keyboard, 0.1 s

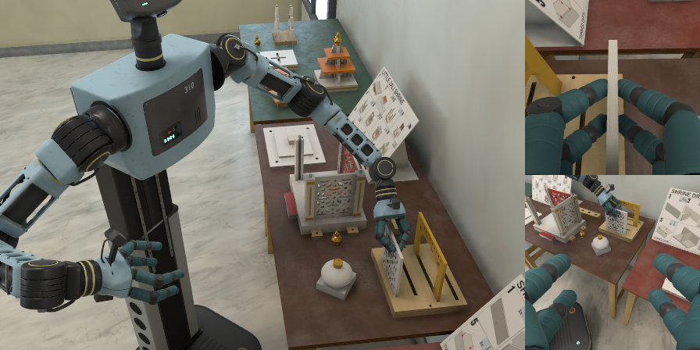R -209 733 660, 73 44 52, 58 0 -81, 70, tips 19 -43 131, 19 43 131, -19 43 131, -19 -43 131. L 338 1058 1014, 10 67 -74, -99 4 -10, 1, tips 19 9 130, 19 -9 131, -19 -9 131, -19 9 130. Base. Camera 1198, -2 62 79, 100 3 0

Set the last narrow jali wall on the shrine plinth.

L> s1 x1
